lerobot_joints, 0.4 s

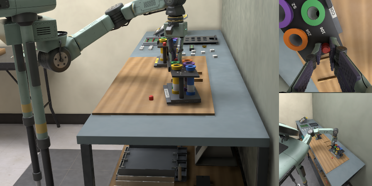R joints -13 113 78 87 67 102 64, 657 -294 141, 0 0 -100, -60 80 0, 16. Torso joints 572. Base. Camera -180 -1604 502, 43 85 -31, 89 -46 -5
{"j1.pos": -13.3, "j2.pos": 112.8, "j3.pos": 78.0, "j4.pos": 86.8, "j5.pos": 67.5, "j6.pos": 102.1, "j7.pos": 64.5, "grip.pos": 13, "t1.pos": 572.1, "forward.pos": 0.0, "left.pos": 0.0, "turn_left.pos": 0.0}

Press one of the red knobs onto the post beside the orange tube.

{"j1.pos": -12.8, "j2.pos": 112.9, "j3.pos": 78.1, "j4.pos": 86.1, "j5.pos": 67.1, "j6.pos": 102.6, "j7.pos": 64.6, "grip.pos": 26, "t1.pos": 572.5, "forward.pos": 0.2, "left.pos": 0.1, "turn_left.pos": 0.0}
